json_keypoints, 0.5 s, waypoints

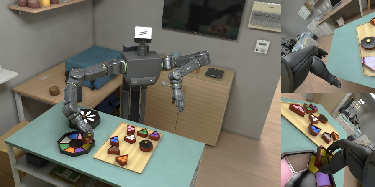R 521 -477 89, 0 1 -100, 61 79 1, 49, tips 13 9 104, 20 70 105, 5 71 105, -9 36 47, -18 35 42. L 530 91 235, 0 0 -100, -100 0 0, 81, tips 13 10 103, 18 -89 104, 3 -90 105, -11 -90 102, -24 -88 86. Base. Camera 1892 -610 1143, -83 28 -48, 29 96 6
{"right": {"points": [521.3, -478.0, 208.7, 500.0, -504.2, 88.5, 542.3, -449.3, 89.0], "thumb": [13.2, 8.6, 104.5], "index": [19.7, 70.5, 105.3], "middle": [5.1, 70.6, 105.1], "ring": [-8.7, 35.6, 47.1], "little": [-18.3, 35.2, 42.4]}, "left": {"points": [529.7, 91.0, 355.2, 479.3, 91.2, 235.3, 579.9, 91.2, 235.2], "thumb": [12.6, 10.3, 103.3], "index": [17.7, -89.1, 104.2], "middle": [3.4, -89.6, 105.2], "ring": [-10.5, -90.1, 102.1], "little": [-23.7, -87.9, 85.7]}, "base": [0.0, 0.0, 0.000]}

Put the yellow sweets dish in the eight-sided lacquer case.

{"right": {"points": [519.7, -479.7, 200.7, 504.0, -501.4, 80.6, 535.9, -457.5, 80.8], "thumb": [14.3, 28.0, 101.8], "index": [19.0, 61.2, 104.6], "middle": [5.4, 61.5, 103.2], "ring": [-9.0, 35.3, 46.9], "little": [-18.0, 35.2, 42.4]}, "left": {"points": [529.6, 91.2, 355.3, 479.1, 91.3, 235.4, 579.7, 91.3, 235.2]}}
